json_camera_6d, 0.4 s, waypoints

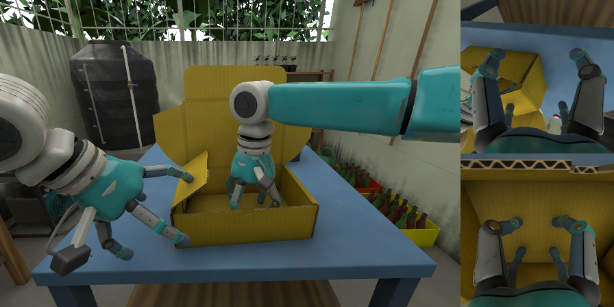R 42 112 425, 0 93 38, -77 -24 59, 65, tips 0 -38 123, 38 0 123, 0 40 123, -38 0 123. L -114 97 325, 40 59 70, -59 75 -29, 126, tips 0 68 123, 68 0 123, 0 -73 121, -67 0 123. Base. Head 0 22. Camera 277, 0 -93 -37
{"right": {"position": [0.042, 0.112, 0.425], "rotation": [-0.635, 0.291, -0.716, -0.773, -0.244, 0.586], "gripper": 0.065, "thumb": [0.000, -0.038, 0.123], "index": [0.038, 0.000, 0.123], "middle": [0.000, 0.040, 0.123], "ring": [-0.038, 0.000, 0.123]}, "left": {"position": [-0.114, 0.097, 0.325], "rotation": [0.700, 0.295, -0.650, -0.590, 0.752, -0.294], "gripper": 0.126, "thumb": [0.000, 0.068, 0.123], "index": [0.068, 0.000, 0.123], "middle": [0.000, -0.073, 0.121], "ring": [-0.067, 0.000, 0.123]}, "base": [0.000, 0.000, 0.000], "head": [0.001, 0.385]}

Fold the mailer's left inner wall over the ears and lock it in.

{"right": {"position": [0.043, 0.122, 0.429], "rotation": [-0.640, 0.297, -0.709, -0.769, -0.241, 0.593], "gripper": 0.063, "thumb": [0.000, -0.039, 0.123], "index": [0.042, 0.000, 0.125], "middle": [0.000, 0.037, 0.123], "ring": [-0.044, 0.000, 0.124]}, "left": {"position": [-0.110, 0.100, 0.328], "rotation": [0.702, 0.300, -0.646, -0.590, 0.753, -0.291], "gripper": 0.110, "thumb": [0.000, 0.068, 0.123], "index": [0.068, 0.000, 0.123], "middle": [0.000, -0.063, 0.124], "ring": [-0.068, 0.000, 0.123]}, "base": [0.000, 0.000, 0.000], "head": [-0.002, 0.386]}
